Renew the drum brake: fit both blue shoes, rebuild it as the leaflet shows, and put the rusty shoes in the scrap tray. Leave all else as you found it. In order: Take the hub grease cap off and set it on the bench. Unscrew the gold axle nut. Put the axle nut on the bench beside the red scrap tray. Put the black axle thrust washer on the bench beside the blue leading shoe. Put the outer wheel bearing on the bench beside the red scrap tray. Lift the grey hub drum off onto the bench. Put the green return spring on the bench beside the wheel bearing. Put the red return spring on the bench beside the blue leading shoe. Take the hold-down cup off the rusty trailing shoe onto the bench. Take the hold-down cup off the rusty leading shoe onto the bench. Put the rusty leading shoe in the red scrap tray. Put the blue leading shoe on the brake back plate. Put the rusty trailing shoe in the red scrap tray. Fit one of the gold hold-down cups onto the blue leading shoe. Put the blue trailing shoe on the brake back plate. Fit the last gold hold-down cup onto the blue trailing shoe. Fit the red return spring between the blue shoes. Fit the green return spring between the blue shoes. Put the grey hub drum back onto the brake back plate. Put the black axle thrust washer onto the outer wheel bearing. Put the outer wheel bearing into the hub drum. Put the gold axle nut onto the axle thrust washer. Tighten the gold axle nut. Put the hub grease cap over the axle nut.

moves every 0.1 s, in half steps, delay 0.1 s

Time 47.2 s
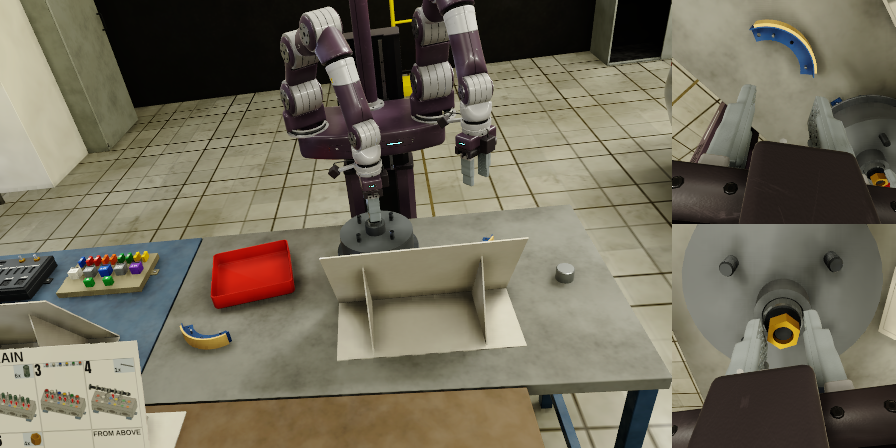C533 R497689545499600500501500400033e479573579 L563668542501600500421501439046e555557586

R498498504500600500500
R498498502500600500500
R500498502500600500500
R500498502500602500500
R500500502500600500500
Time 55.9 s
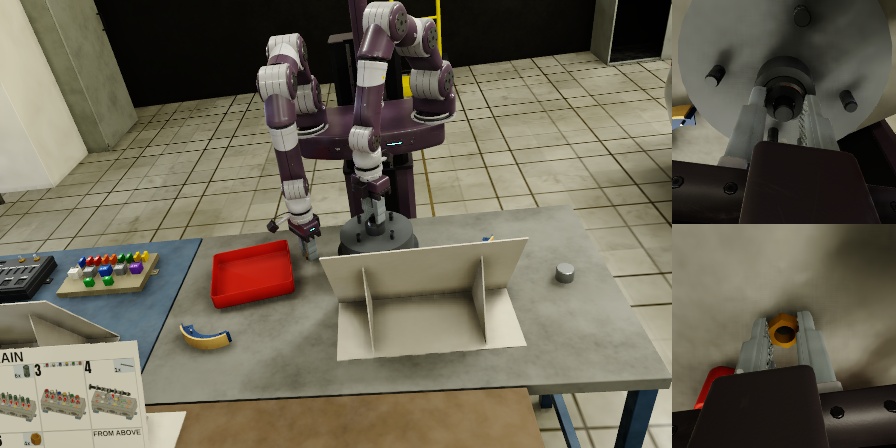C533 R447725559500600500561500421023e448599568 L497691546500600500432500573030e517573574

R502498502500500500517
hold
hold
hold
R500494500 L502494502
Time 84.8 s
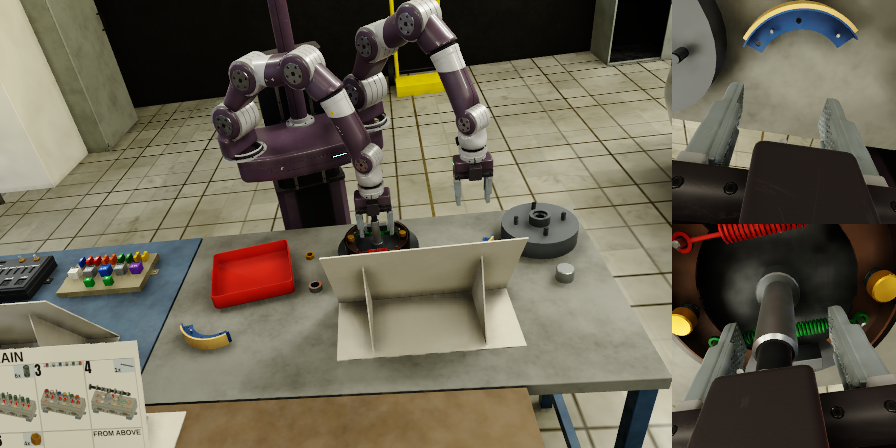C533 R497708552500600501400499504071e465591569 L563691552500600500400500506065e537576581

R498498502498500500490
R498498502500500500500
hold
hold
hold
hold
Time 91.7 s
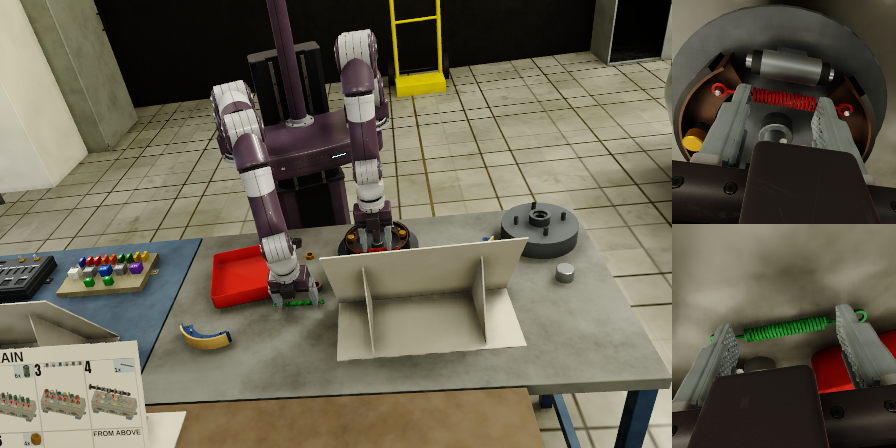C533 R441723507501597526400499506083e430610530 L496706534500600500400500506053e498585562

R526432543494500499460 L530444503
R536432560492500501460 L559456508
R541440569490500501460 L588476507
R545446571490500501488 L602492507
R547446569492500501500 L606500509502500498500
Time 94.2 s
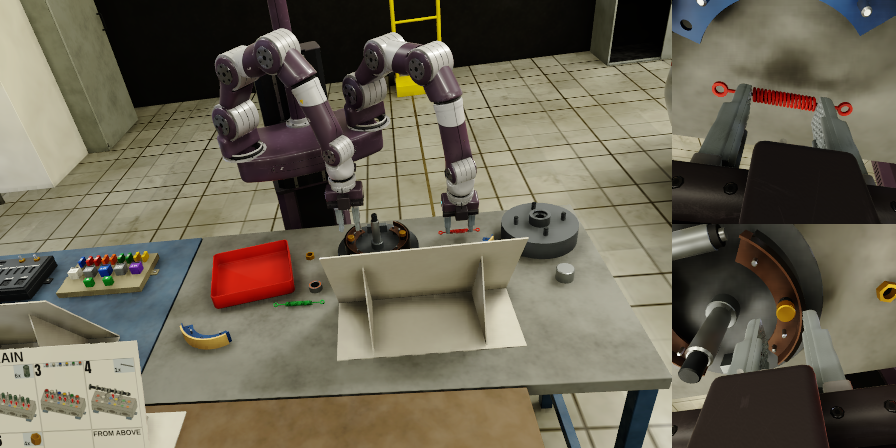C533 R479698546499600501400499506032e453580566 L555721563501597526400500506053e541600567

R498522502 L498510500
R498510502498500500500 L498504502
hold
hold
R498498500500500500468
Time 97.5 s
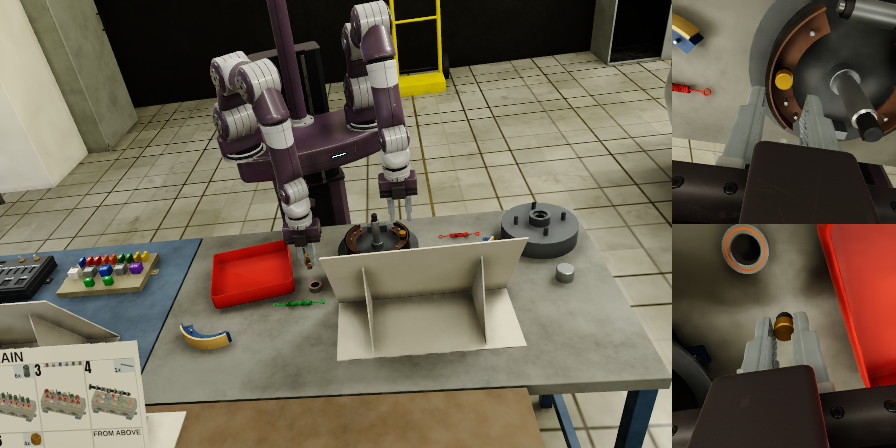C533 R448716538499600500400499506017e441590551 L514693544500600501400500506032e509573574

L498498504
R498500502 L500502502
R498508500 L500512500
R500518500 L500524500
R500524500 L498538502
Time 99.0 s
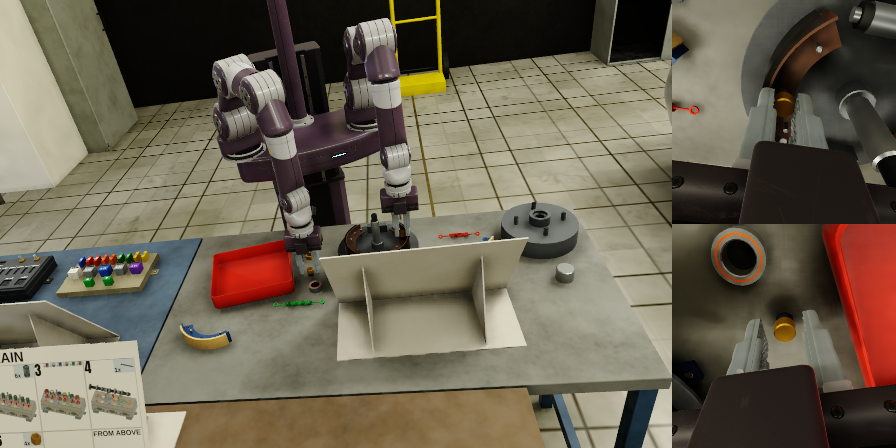C533 R448722538499600500400499506032e442596548 L514704544500600500400500506017e510581567

hold
hold
hold
R502478502 L500478502
R508454501 L502460500
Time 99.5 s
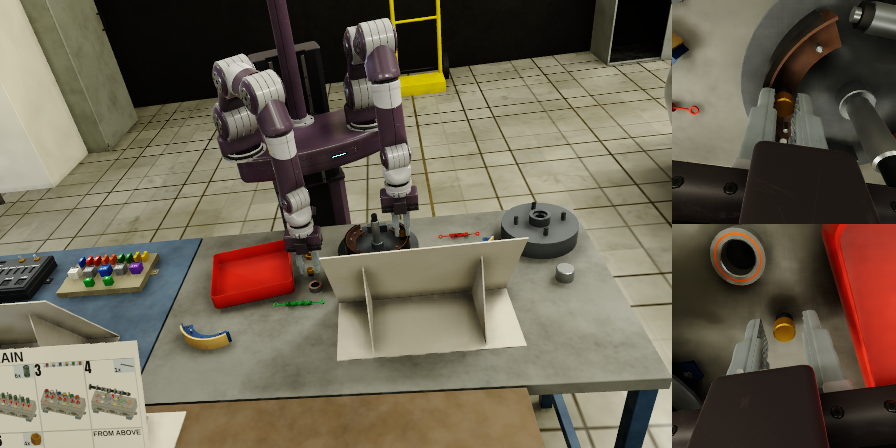C533 R448721538499600500400499506032e442594549 L514703544500600500400500506017e510580568

R526432501 L513454493
R550422499502498500516 L530464481
R571422495 L556488464
R581428495 L576516452
R585432493 L582530448
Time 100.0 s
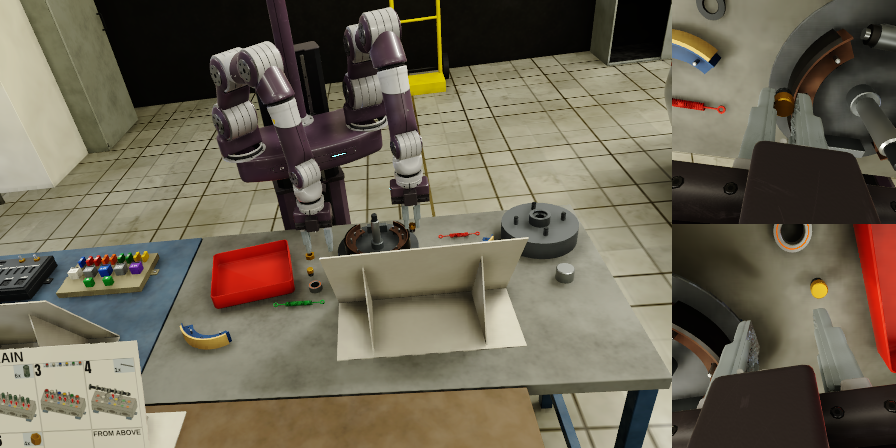C533 R460703537499600500400499505048e443582557 L523697538499600500400499506017e514577571

R587434495 L582532446
R587436499 L582534448
R588438503 L582536450
R589448511 L578540452
R592460522500498498500 L573544453
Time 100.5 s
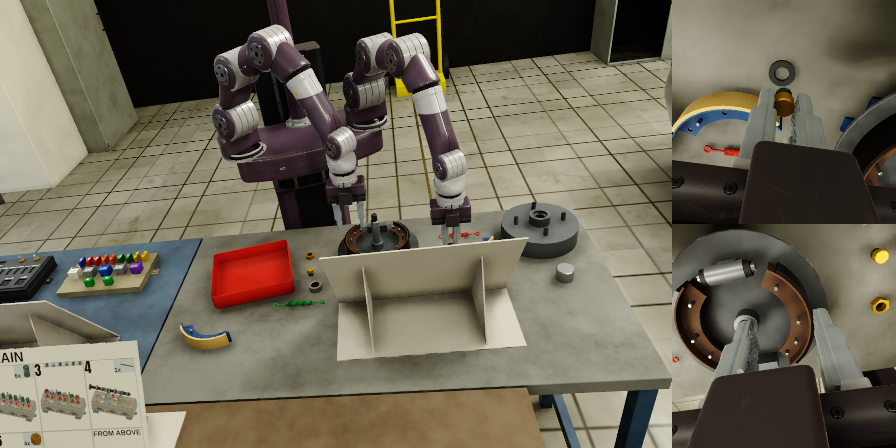C533 R484686536499600500400499505048e449576565 L545706524499600500400499506017e528591562

R598478528 L552542467
R597492530 L528536483
R582504527 L509520493
R564518523 L500506500500500498500
R544550517 L496498502
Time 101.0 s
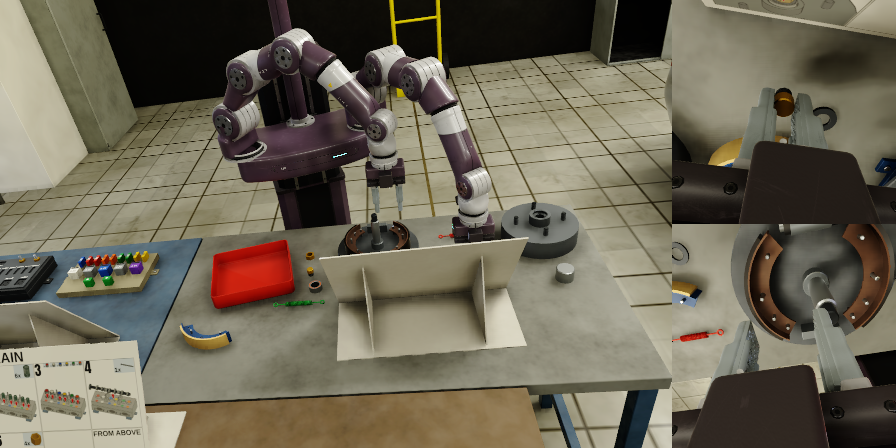C533 R510684543499600500400499504048e463583570 L555715517500600500400500506017e535605558

R531576511
R517576506
R510556503
R504530502
hold
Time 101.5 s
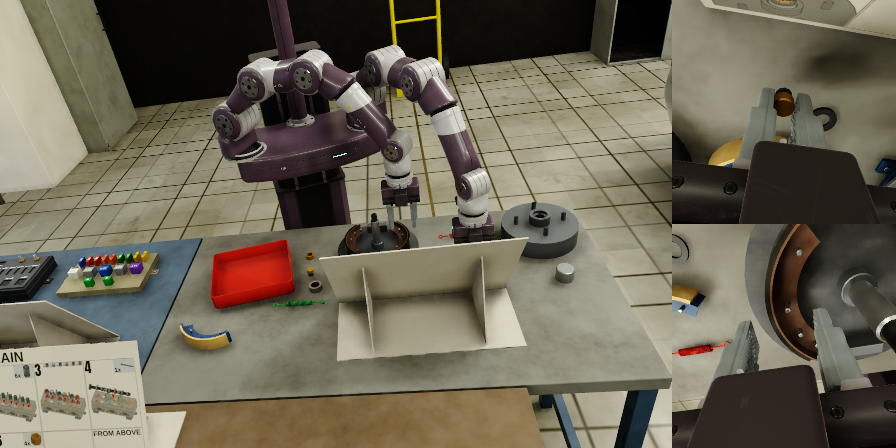C533 R515700545499600500400499504048e470594568 L555715517500600500400500506017e535605558

hold
hold
hold
R498498502
R496498502
L496498502
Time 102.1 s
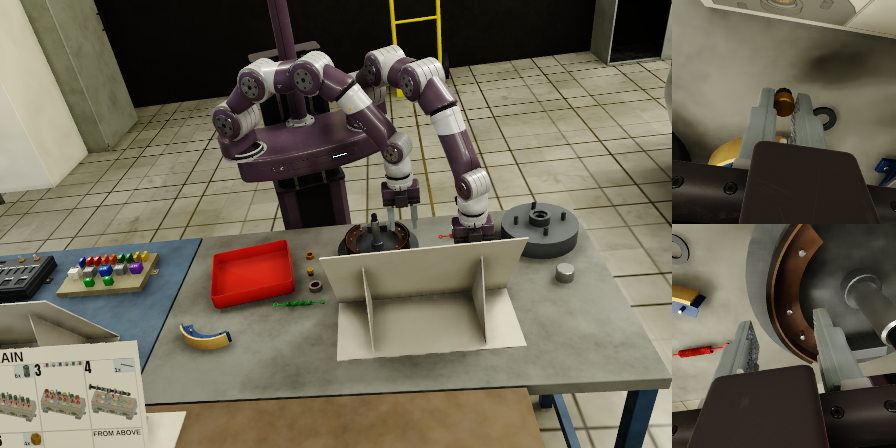C533 R515700545499600500400499504048e470595568 L555715517500600500400500506017e535605558

R496498502
hold
hold
R498510500 L498508502
R498524498 L498518502
R498538498 L498522502
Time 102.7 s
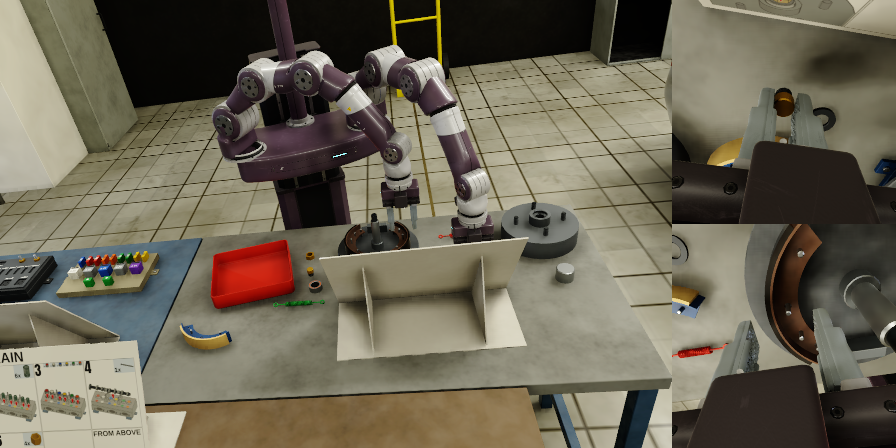C533 R515701545499600500400499504048e470596568 L555716517500600500400500506017e535606557

R498548500 L500520500
R498538502 L498516500
R496524502 L498510502
hold
R498500502
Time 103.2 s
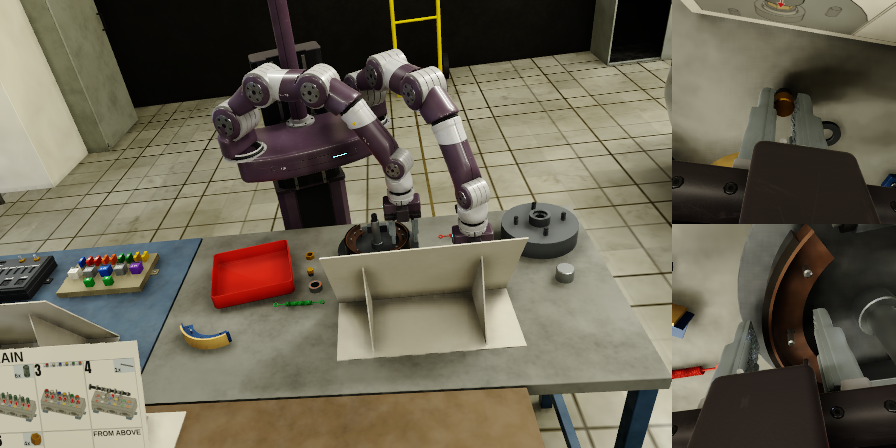C533 R515711544499600500400499504048e473603567 L555722517500600500400500506017e535610557

hold
R498498502500500500460 L498500502500498500515
R498498502500500500460
R498498500500500500464
hold
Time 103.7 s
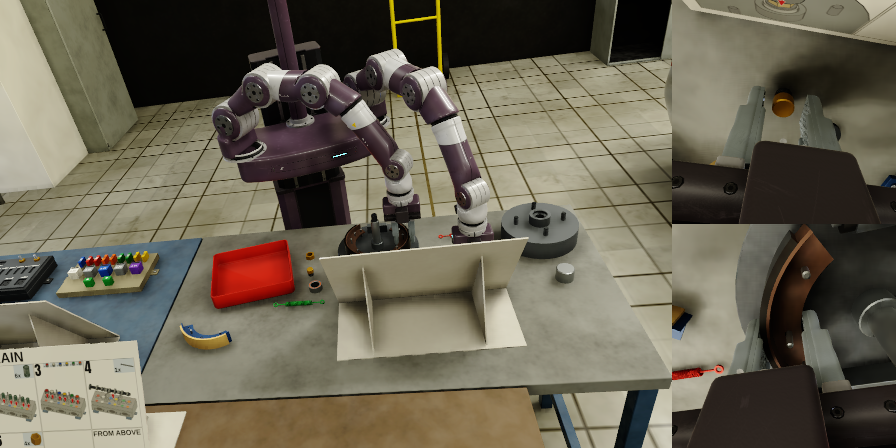C533 R515711544499600500400499504031e473603567 L555722517500600500400500505032e535610556

R498498502
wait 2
R498474502 L498482502500504500500
R496448502 L499468506500506500500
R494422501 L499468512500516498500
R488408501 L500474518500526498522
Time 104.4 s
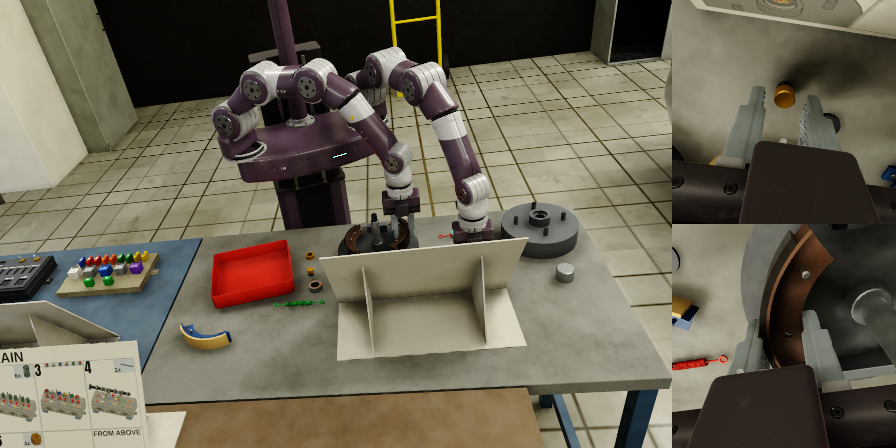C533 R515705544499600500400499504031e471599567 L555718518500600500400500509032e535607557

R474398499500498500500 L500478520500532500500
R456400495500496500500 L502482520500532500500
R434424493500496502500 L502486520500532500500
R417452489502496502500 L502488520500532500500
R403478488502494502500 L502490520500532500500
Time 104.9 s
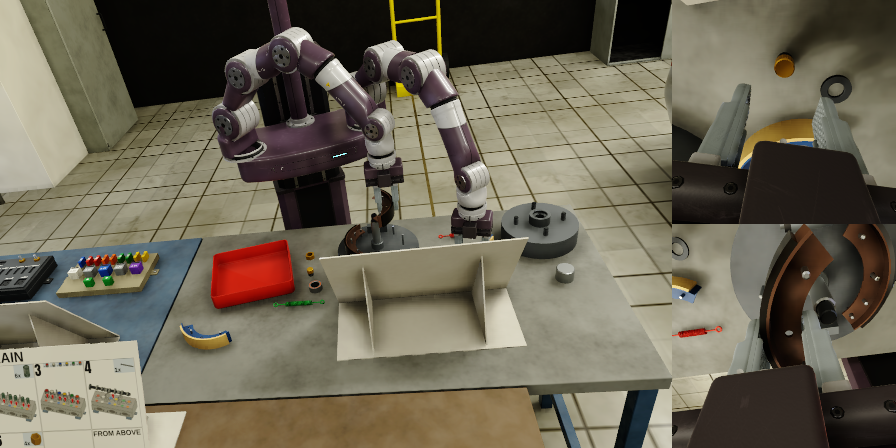C533 R504682543500600500400500502031e460580570 L556714523500600500407500538054e535601560

R395496487500494502500 L502490520500532500500
R393512487498494502500 L500490520500532500500
R393524489500492502500 L500490520500532500500
R392532491500492502500 L502492520500532500500
R392536495500494502500 L502492520500532500500
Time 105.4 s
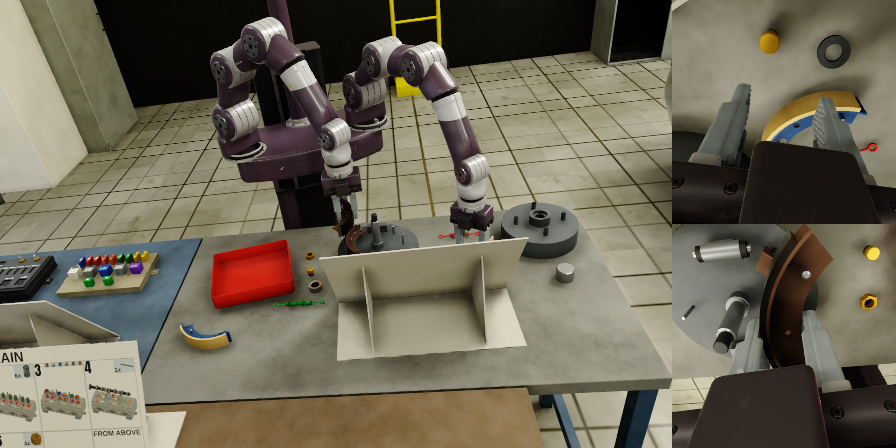C533 R477684539500600500400500495031e446572568 L557711528500600499423500564054e536598563

R391536501500494502500 L502492520500532500500
R393536507498494502500 L502492520500532498500
R392536511498494502500 L502492520500532498500
R392536515500494502500 L502492520500532500500
R392536515500494502500 L502492520500530500500
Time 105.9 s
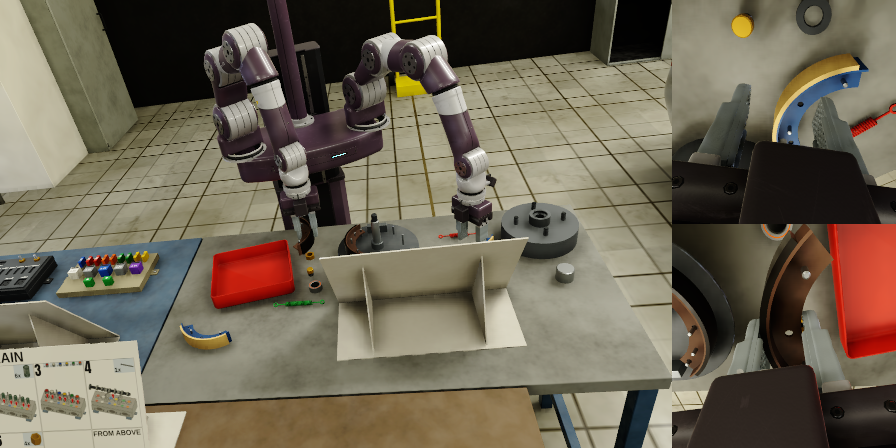C533 R446696540500600500401500489031e432573561 L558710534500600499449500586054e538594567

R394538515500494502500 L502494520500532500500
R396540513500494502500e445528470 L502494520502532500500e504498502
R402544514500494502500e440538478 L502494520500530500500e506488503
R427544510500494502500 L502494518500528500500
R457536507 L502494514500522500500
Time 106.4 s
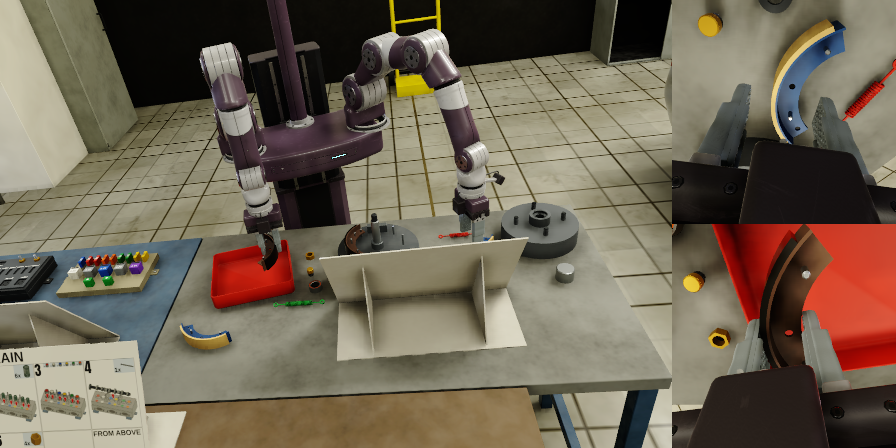C533 R423706543500600500401500484031e421579555 L559709538500600499473500596054e539592568

R481520504 L501496510500512500500
R494506501 L500498504500504500500
R498498502
hold
hold
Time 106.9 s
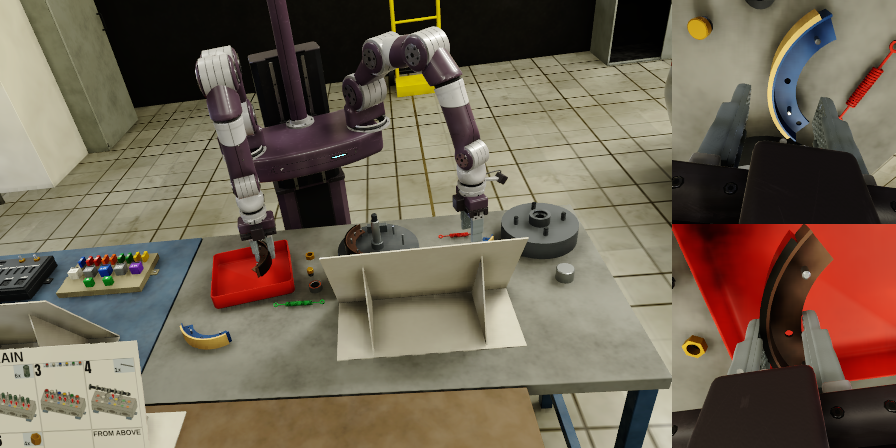C533 R419710544500600500402500483031e417584552 L559708539499600500481500598054e539591569

hold
hold
hold
R500500502
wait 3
R498514502 L502514502
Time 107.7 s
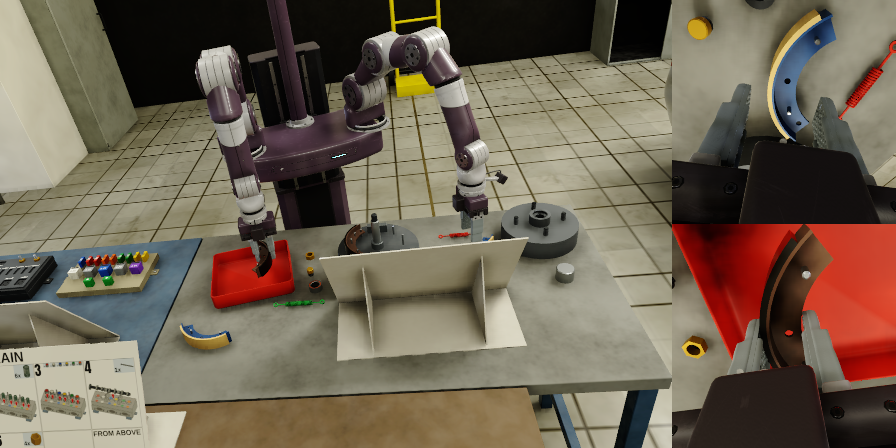C533 R419711544500600501402500483031e417584552 L559708539499600500481500598054e539591569

R496532502498500500500 L504532502
R498546502e504546464 L502552502
R500550502 L500562502
R500538500 L500552500
R498520502 L500532502
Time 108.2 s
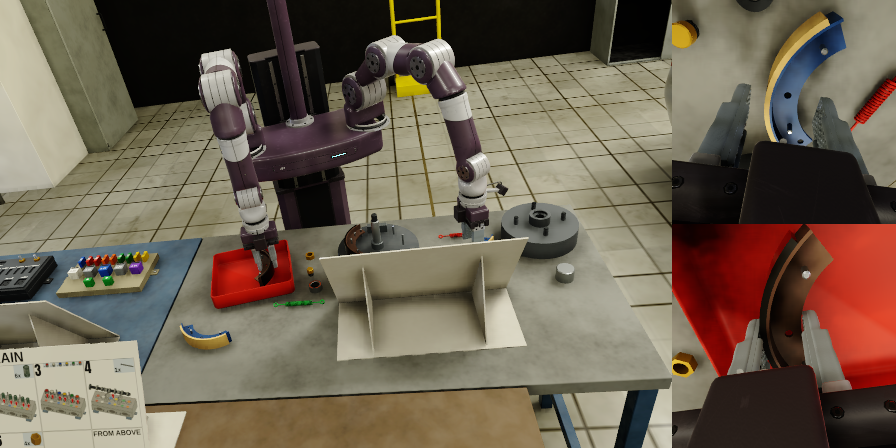C533 R419720544500600500401500483031e418593546 L560719540499600500481500598054e542599566

hold
R498504504 L498500504
hold
R498504504500500500517 L498500500500500498460
L498498500500500498460
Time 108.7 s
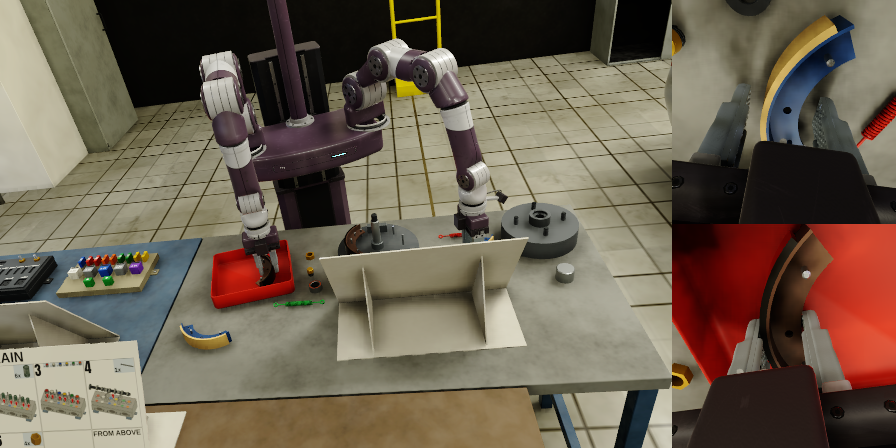C533 R419723544500600500401500483031e419596545 L560723540500600500481500598054e543603565

L498498502500498500460
L498496502500498500490
L500496502500500500490
L500496502500500500490
L498496502500500500500
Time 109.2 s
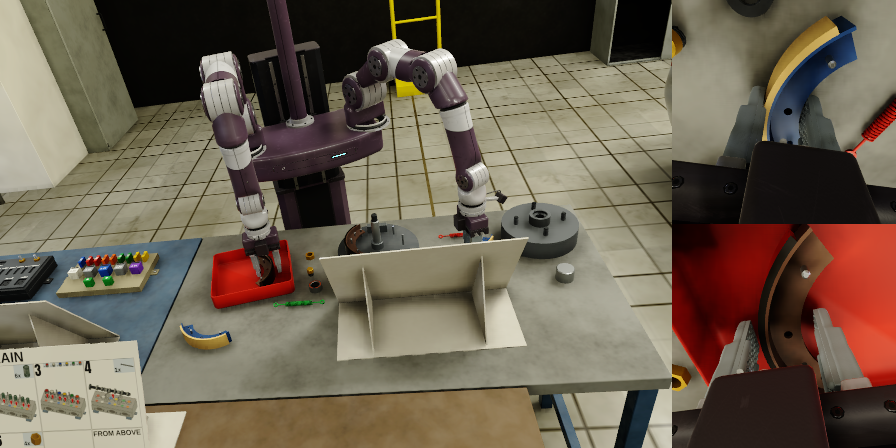C533 R419723544500600500401500483048e419596545 L560723540500600500481500598031e543603565

hold
hold
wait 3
R500476502 L500478500500496500500
R502452500 L500458500500488500500
R520434502500502498500 L502444502500464500500
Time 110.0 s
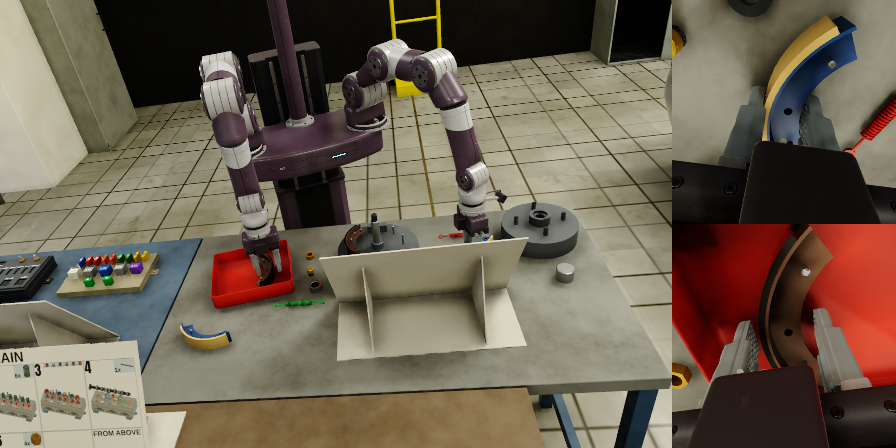C533 R419720544500600500402500483048e418591547 L560720539500600500478500598031e542600566

R542430504500506498500 L502436504500438500500
R572442506500508500500 L504436502500426500500
R596458506502510500500 L506438501500424500500
R608468505502510500500e576476522 L506442499500424500500e495476512
R612474504500510498500 L504442498500424502500
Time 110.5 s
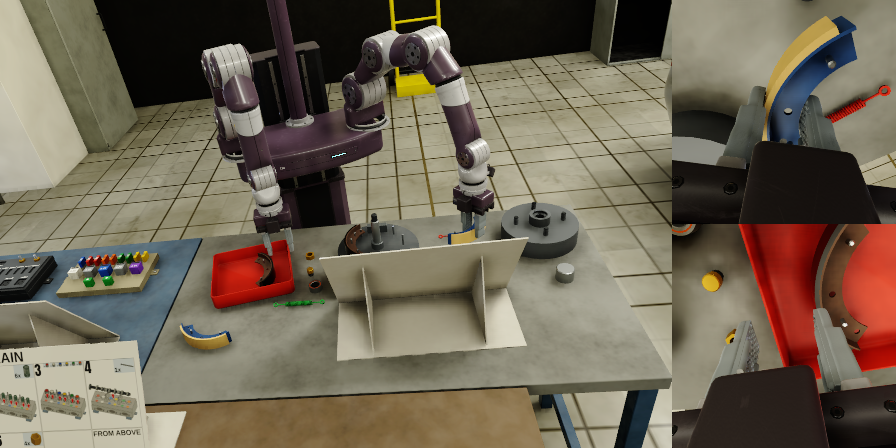C533 R433706544500600500401500488048e428580556 L561706540501600500432501573031e540589570

R612480506500512498500 L504442500500424500500
R612482510502512498500 L502444502500426500500
R614486508502512498500 L502454502500442500500
R610490508500510498500 L502468502500460500500
R588494505500508498500 L500484500500478500500
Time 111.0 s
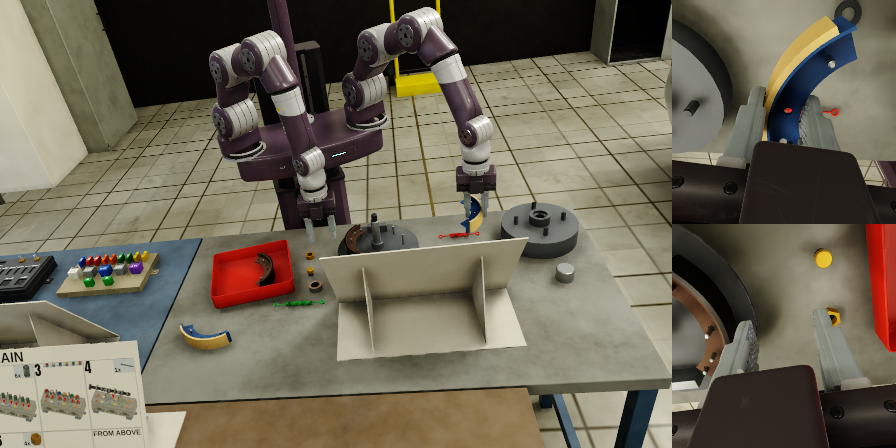C533 R466701545498600500400498500048e449579564 L563691540501600500401501512031e536580575

R562496505500506496500
R532498503
hold
hold
hold
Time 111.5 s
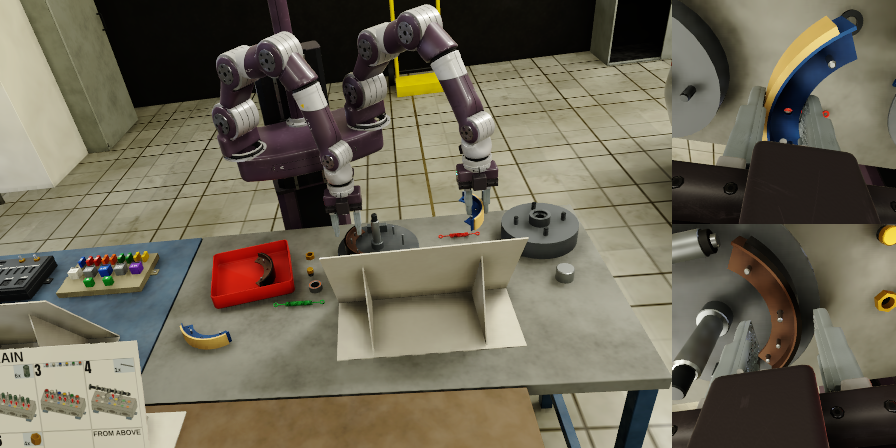C533 R478700546499600499400499504048e453581566 L563691539501600500400501505031e536579575

R500510504502502500500
R499524506
R498538504
R498546502
R498538502
